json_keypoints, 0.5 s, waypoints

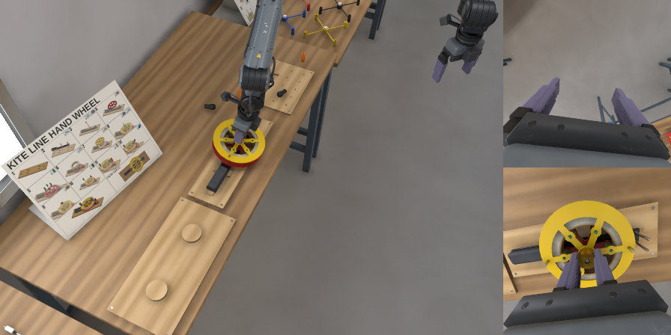R 304 -638 899, -15 -16 -98, -71 70 0, 27. L 462 -18 1118, 0 0 -100, 0 100 0, 94. Base. Camera 1260 -938 2097, -55 20 -81, 34 94 0
{"right": {"points": [322.2, -619.3, 1015.7, 320.5, -654.5, 898.6, 287.0, -621.6, 898.7]}, "left": {"points": [462.4, -17.9, 1238.2, 462.3, 39.1, 1118.2, 462.3, -74.9, 1118.2]}, "base": [0.0, 0.0, 0.000]}

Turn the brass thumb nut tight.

{"right": {"points": [312.8, -630.3, 1017.1, 309.1, -648.9, 898.2, 294.9, -634.8, 898.1]}, "left": {"points": [462.9, -18.3, 1238.3, 463.0, 38.7, 1118.3, 462.9, -75.3, 1118.4]}, "base": [0.1, 0.1, 0.000]}
